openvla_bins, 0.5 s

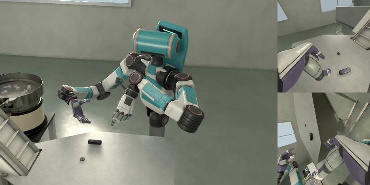R -283 104 1893, 84 0 -54, -8 99 -12, 93, tips 15 -10 122, 21 103 119, 4 105 123, -13 105 119, -28 101 98. L -119 130 1645, -49 75 45, 6 -49 87, 21, tips 15 -20 122, 15 -75 123, 6 -36 87, -9 -31 78, -19 -33 70. Camera 2229, 2 -89 -46

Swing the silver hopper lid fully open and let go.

130 141 128 131 126 121 255 128 128 128 128 128 128 128 128 128 128 128 128 128 128 128 126 134 140 123 139 122 56 128 128 128 128 128 128 128 128 128 128 128 128 128 128 128
